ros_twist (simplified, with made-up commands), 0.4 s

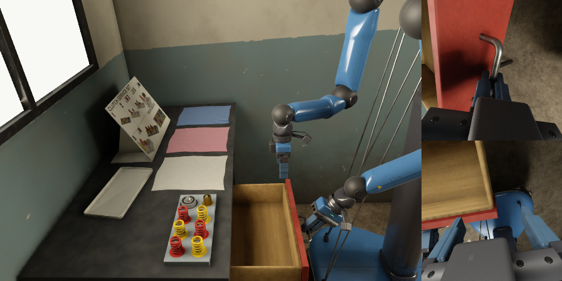R 390 10 830, 0 0 -100, 0 -100 0, 94. L 326 212 710, 65 0 -76, -76 -1 -65, 10. Base. Camera 510 1079 1545, 12 -87 -48, -99 -8 -9

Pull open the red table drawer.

right_twist: {linear: {x: 0.000, y: 0.000, z: 0.000}, angular: {x: 0.00, y: 0.00, z: 0.00}}
right_gripper: {position: 0.094}
left_twist: {linear: {x: -0.026, y: 0.000, z: 0.000}, angular: {x: 0.00, y: 0.00, z: 0.00}}
left_gripper: {position: 0.000}
cmd_vel: {linear: {x: 0.000, y: 0.000}, angular: {z: 0.000}}
